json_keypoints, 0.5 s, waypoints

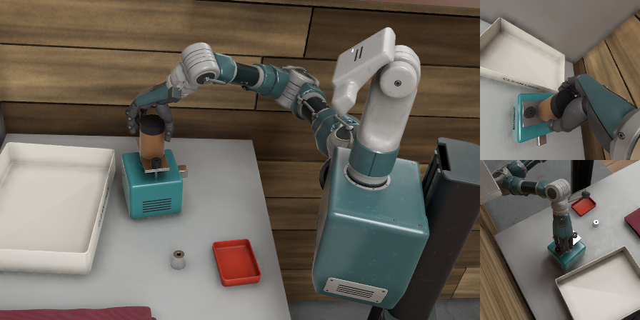R 520 -255 214, 0 0 -100, 100 -8 0, 69, tips 15 5 124, 21 90 126, 4 89 125, -12 90 122, -27 84 109. Base. Camera 183 781 953, 9 -80 -59, -98 -19 11
{"arm": {"points": [519.9, -255.5, 333.6, 475.7, -251.4, 213.5, 564.9, -258.9, 213.7], "thumb": [15.2, 4.9, 124.3], "index": [21.0, 89.6, 125.6], "middle": [4.1, 89.2, 125.3], "ring": [-12.4, 89.9, 121.6], "little": [-27.4, 83.5, 108.9]}, "base": [0.0, 0.0, 0.000]}

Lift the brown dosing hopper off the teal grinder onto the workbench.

{"arm": {"points": [520.3, -256.2, 328.9, 482.6, -252.3, 208.9, 558.2, -259.3, 208.9], "thumb": [14.2, 8.8, 124.3], "index": [20.9, 82.0, 125.6], "middle": [4.1, 79.7, 125.3], "ring": [-12.4, 80.3, 121.6], "little": [-27.3, 72.8, 109.0]}}
